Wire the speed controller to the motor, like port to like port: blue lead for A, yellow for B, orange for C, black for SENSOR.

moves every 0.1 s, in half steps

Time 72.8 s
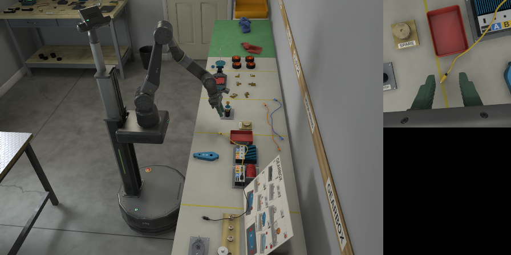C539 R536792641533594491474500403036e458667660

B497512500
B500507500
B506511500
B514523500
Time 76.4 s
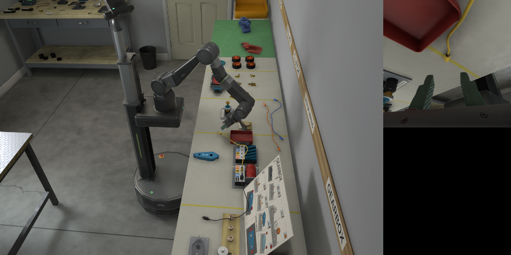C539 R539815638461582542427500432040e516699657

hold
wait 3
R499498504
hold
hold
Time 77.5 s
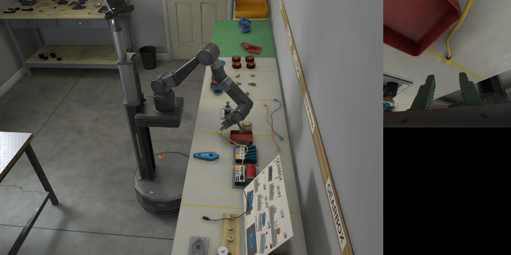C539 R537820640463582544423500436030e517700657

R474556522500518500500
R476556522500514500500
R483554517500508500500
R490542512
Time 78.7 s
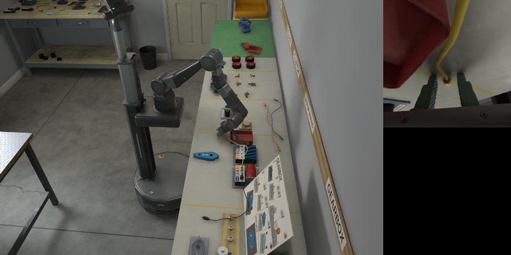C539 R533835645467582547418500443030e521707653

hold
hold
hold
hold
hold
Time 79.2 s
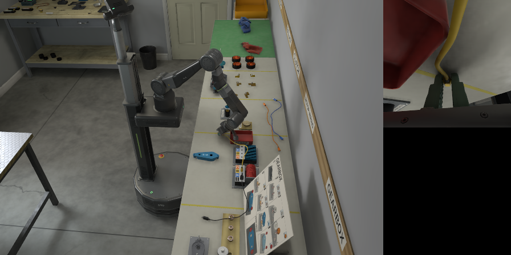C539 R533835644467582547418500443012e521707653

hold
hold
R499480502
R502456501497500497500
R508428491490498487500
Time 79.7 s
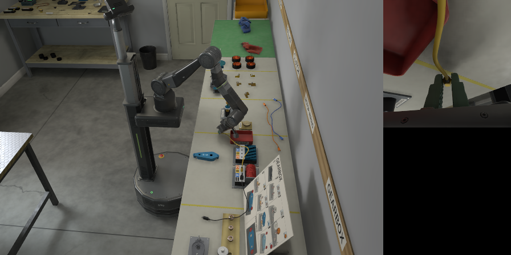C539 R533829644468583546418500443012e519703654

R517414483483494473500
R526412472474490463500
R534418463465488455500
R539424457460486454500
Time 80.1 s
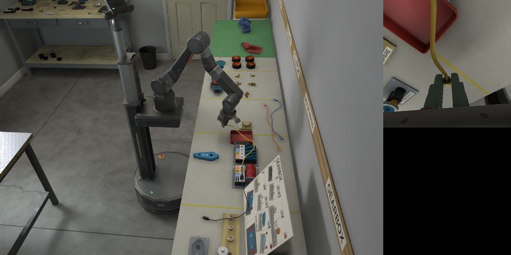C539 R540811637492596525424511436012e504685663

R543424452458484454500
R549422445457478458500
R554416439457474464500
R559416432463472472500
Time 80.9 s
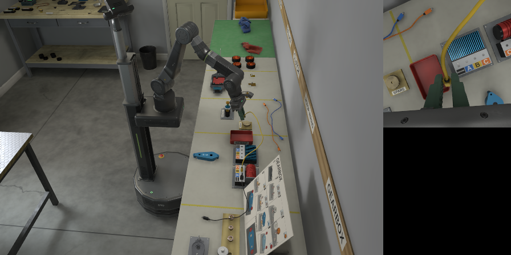C539 R565777608530595490461503408012e489674670

R574444421494468479500
R578476419492470469500
R576512422488472461500
R551558439487478460500
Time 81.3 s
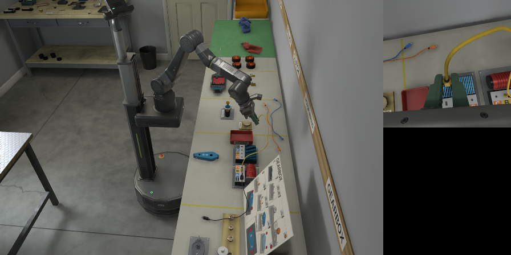C539 R581775591553585493483502402012e495681659

R519592459484486466500
R480608480490492478500
R449606499
R431592507
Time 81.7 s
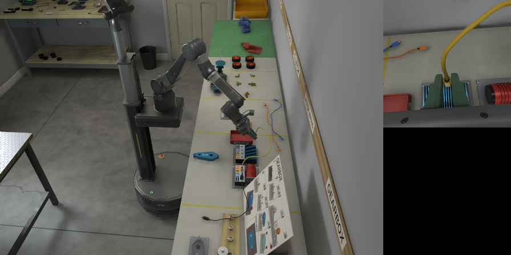C539 R576797587564577491488499401012e497688649

R429578510
R437564510
R448552509
R462536508
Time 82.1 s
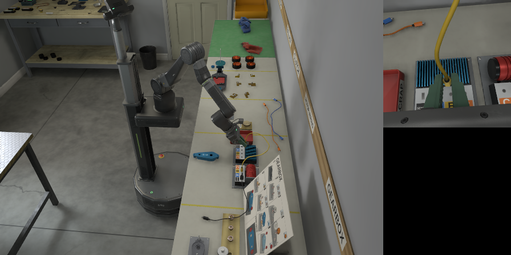C539 R564810589563577491488499401012e496690643

R475524505
R486512504
R495502503
hold
hold
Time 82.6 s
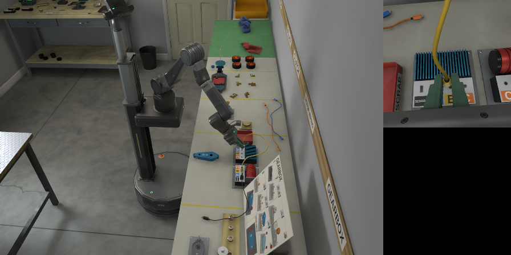C539 R562813589563577491488499401012e495691641

R497508500498502499500
R496520499498502496500
R495524496500502494500
R495518496500502494500
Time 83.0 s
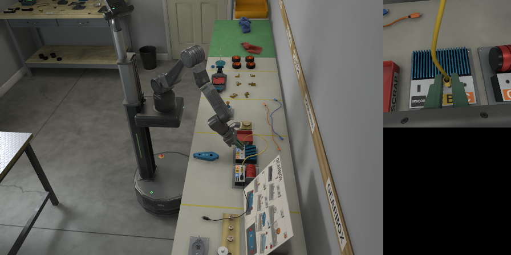C539 R562816588565575490486499401012e495693639

R496516499498500496500
R497514503
R499512502
R499512502
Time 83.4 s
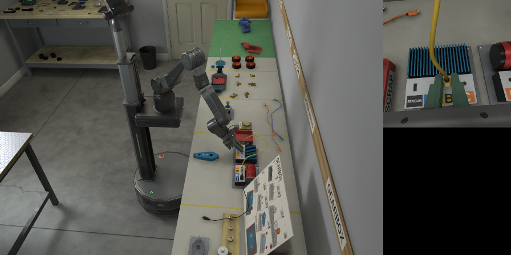C539 R561820588566574490486498401012e496696637

R497512503
R497516503
R499522502
R499524502502500501500
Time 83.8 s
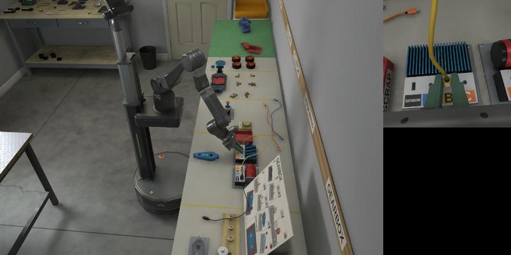C539 R561822588567574489487498401012e496697635

R499530502
R499528502
R499530502
hold
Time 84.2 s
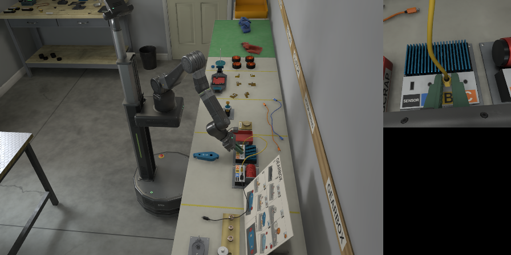C539 R561823588568573490487499401012e497699633

hold
hold
R499516502
R499508502
R499504502
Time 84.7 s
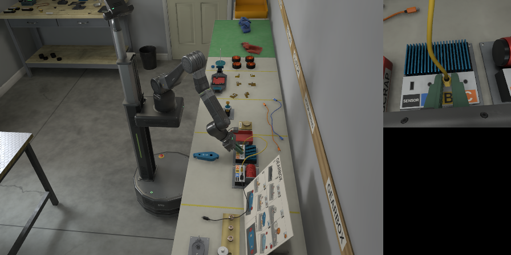C539 R561823588567573490487499401012e497699634

R497500503499500504510
R497498503499500502508
hold
hold
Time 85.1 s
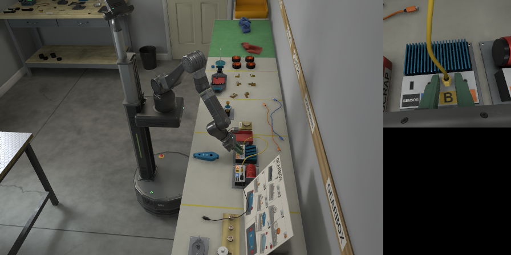C539 R561824588567574490486499401022e497698634

R497496503499500502500
R486482504
R474464507
R462448508
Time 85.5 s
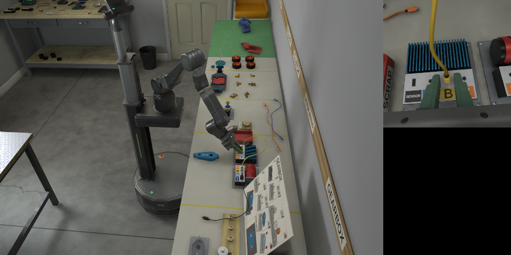C539 R559820588566574490486498401020e494695636

R458440509
R457424508
R462408508
R487398510497498503500
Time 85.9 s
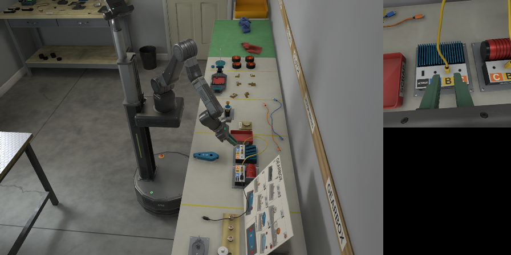C539 R550804590566574489486498401020e485683644

R517406514491494508520
R549450520478486520500
R568496525465478533500
R575514526461472537500
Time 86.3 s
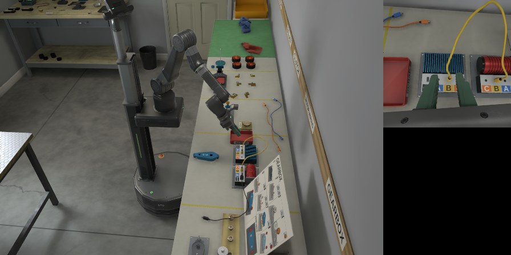C539 R558793593556581484498482402037e488678657

R570510525461466537500
R566506524465462536500
R565506526468458535500
R565504526470454532500
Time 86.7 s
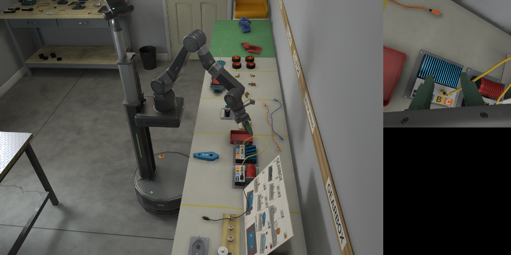C539 R573795598539589475532462413040e500683663

R565504526471452531500
R563504524471450528500
R565506526472450527500
R563510524470452527500
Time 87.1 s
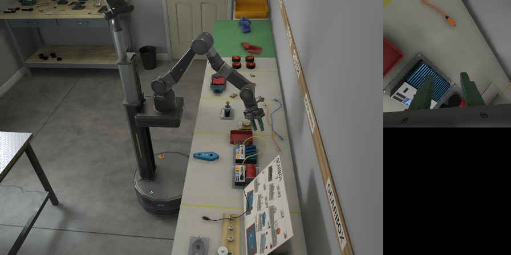C539 R587796603529590469568457440040e511689667

R561516520468456528500
R555522518464460530500
R552524515462464533500
R548528514461468537500
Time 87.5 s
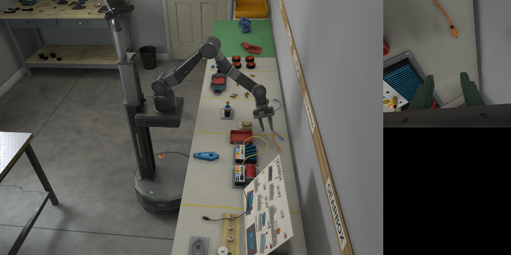C539 R600801607520586454591466475040e522698671

R547532513461472540500
R542536512465476539500
R538536511468480535500
R534538510474486528500
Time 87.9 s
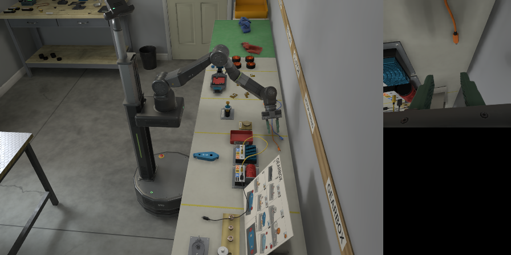C539 R610808609506576435600491499040e535714676

R532538511483490520500
R525532511
R516524509497498503500
R507512504
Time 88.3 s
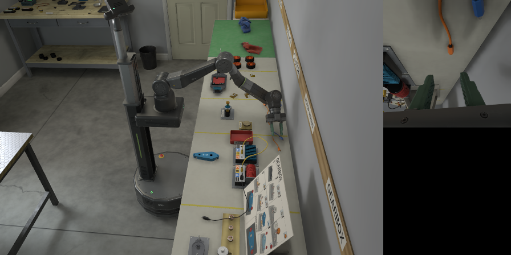C539 R616816612502571429600500504040e541725678

hold
hold
hold
hold
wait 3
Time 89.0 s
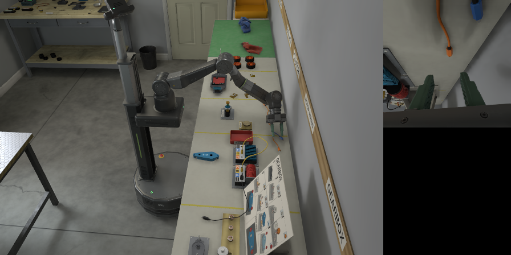C539 R616816612503571429600500504040e541726678

R501514490500500500490
R504532480
R506550471
R507554470
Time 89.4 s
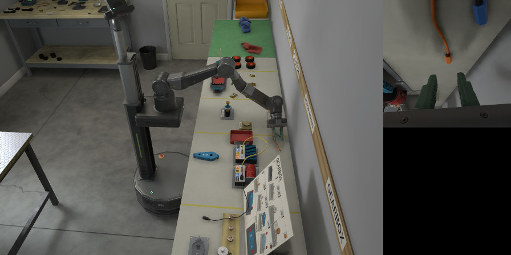C539 R617824607502571429600501504030e543732675

R506554474500502497500
R504548480
R499536486
R498522493
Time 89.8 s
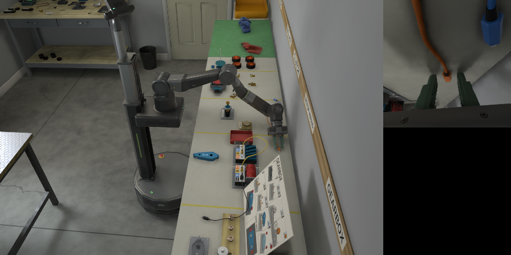C539 R618834603502571429600500503030e546742672

R500510497500498500500
hold
hold
R497502500500500500470
hold
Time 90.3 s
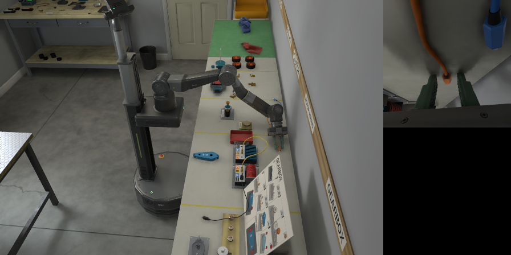C539 R618834603502571429600500503030e546743672

hold
hold
hold
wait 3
R499478502
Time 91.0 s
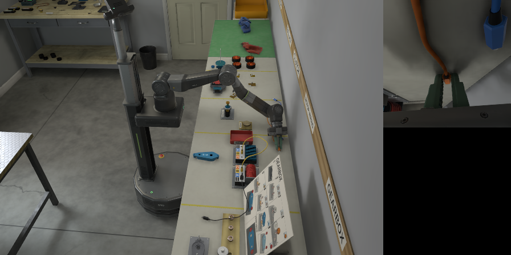C539 R618834602502571429600500503012e546743672

R499452502
R496418505503500497500
R494400510507502495500
R491384516513502490500
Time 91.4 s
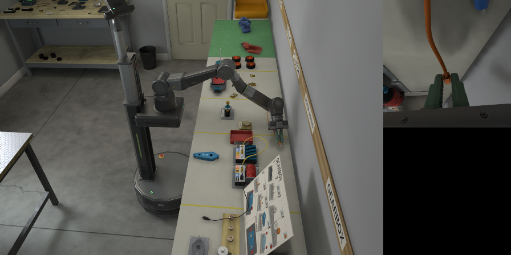C539 R618820603504572431600498503012e542731673

R491380524521504484500
R487374528527504481500
R487376531530504480500
R487378534532506480500
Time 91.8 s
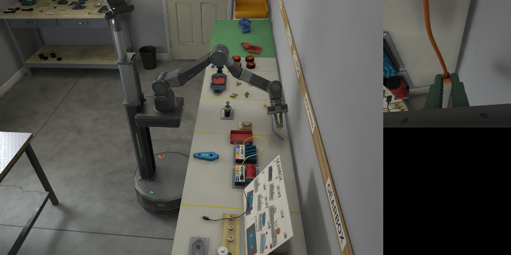C539 R616794609512582445599485499012e531709675

R487378534534506481500
R487376534531508482500
R487374531531508482500
R487374531530510483500
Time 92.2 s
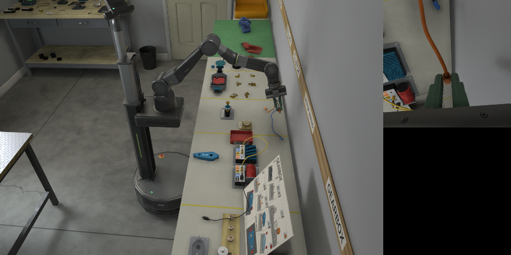C539 R614768616523591464595472489012e519694676

R487374528528510485500
R489374525526512488500
R490372521522514490500
R490372521518514491500
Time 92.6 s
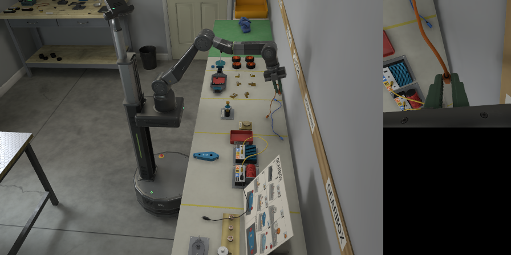C539 R612741621529593479591466475012e512687676

R486372520516514493500
R469378518514516496500
R447390516511518496500
R418412517508518496500
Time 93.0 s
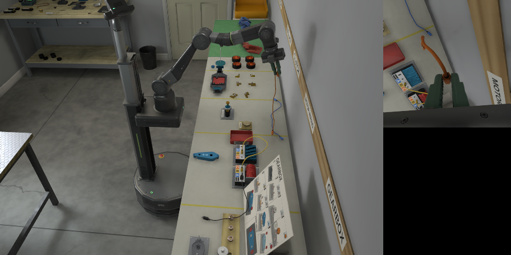C539 R606715624531594485585466461012e509684676

R392438516505518497500
R377470516504518498500
R372492515504518498500
R372504515505518497500
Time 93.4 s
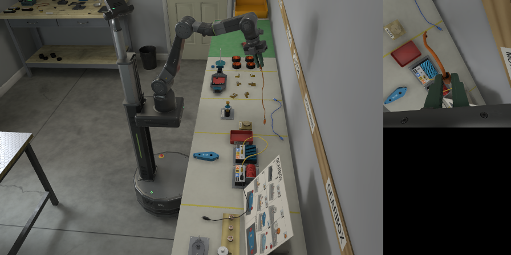C539 R581707628532594485578465448012e484669683

R371506514507518498500
R371506514509516495500
R372506515511514493500
R372506515515514492500
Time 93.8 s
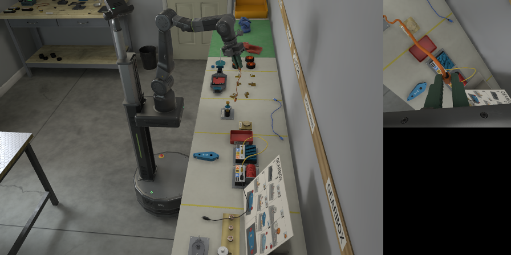C539 R554709630534593487570466437012e458661691

R374510517519514490500
R377522516525512489500
R384536517526510488500
R406564515530510486500
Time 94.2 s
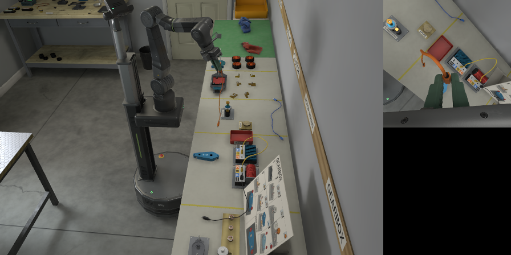C539 R527714634542591499561471426012e439660702

R432590513534508484500
R463610503534506484500
R488618495534506484500
R507620488536504486500
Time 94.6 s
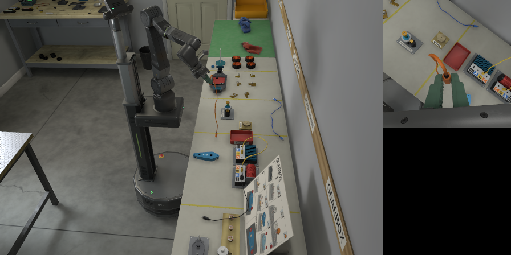C539 R518736635553583518553484417012e441660701

R519618477534504484500
R530612465529504488500
R539606454523502491500
R549594442515502494500
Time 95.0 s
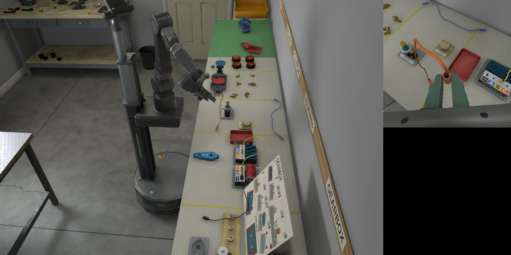C539 R524760628561571534551498414012e457663677

R555586429
R560576422
R563572419
R564568415
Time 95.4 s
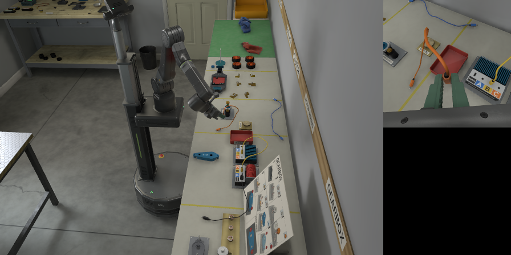C539 R536778611562570536550500414012e472673654

R564568415498500499500
R562570417
R561572421
R554574430
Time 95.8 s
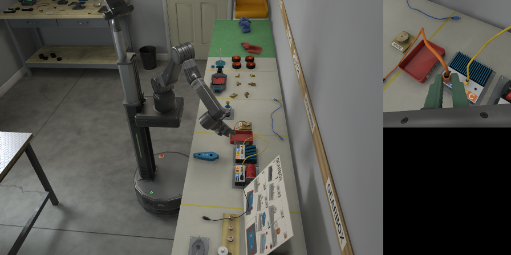C539 R550793593562569537551500414012e484690635

R545574441
R532568456
R523558470
R515544482
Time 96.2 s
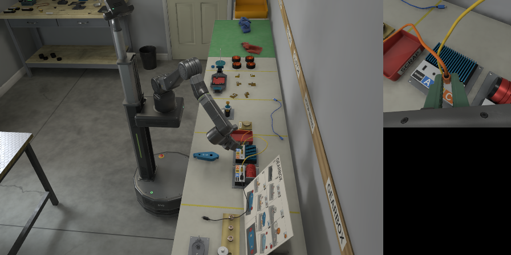C539 R558809582562569536551500414012e492704625

R509530489
R504514495
hold
hold
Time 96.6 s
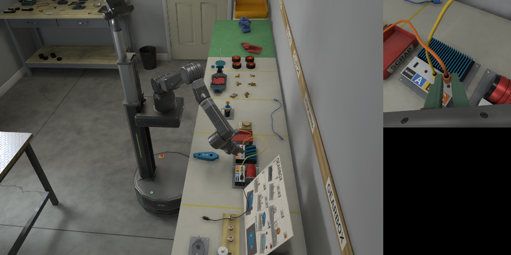C539 R559813581562570536550500414012e493708623

hold
hold
hold
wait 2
R497508503
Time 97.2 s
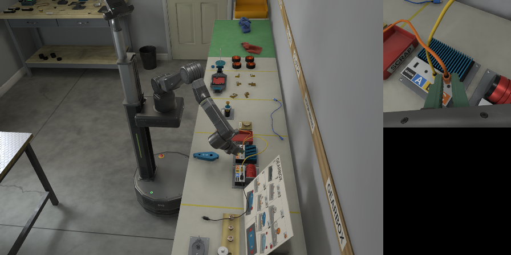C539 R559813581562570536550500414012e493708623

R497518503
R499522502
R499520502
R497516503
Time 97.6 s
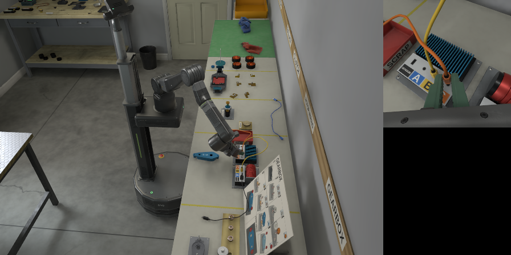C539 R559818581562570536550500414012e494711621

R497514503
R499512502
R499512502
R499512502
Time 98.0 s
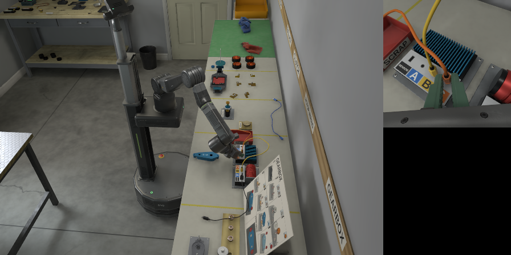C539 R559821581562570536550500414012e495713620

R497514503
R499518502
R500524503
R500526503
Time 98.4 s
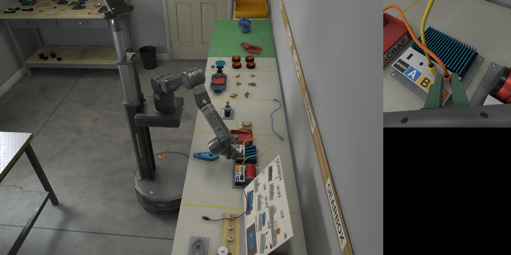C539 R559823581563569536551499414012e495715619

R497528503499500504500
R497530503
hold
R499524504
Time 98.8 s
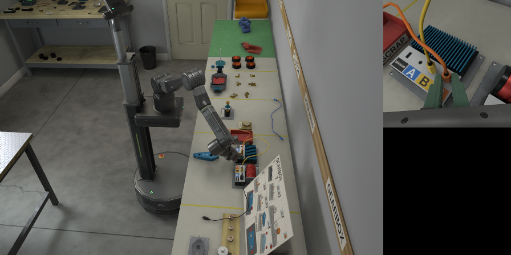C539 R559824581563568537551500414012e496716618

hold
hold
R499514504
R499506504
R499502504
